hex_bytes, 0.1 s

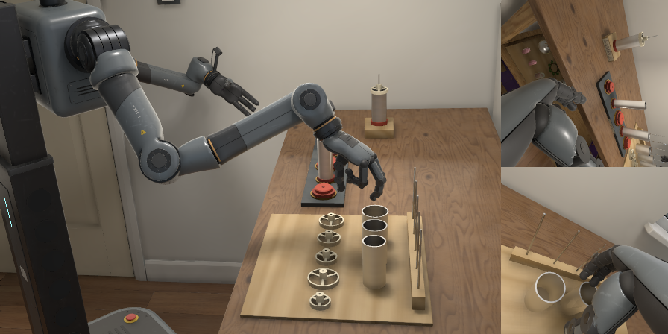R 182 663 1326, -1 100 0, 85 1 -53, 63, tips 17 7 124, 27 86 125, 6 87 125, -13 40 67. L -86 684 2090, 28 -3 -96, -71 -68 -18, 96, tips 17 13 122, 29 -106 123, 6 -107 125, -18 -107 121. Base. Camera 821, -3 41 91, 100 8 0

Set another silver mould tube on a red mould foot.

71A8BA82E7FD7FA875587800800800800800800800800800800800800800800800800800800000800800800800800800800800800800800800800800800
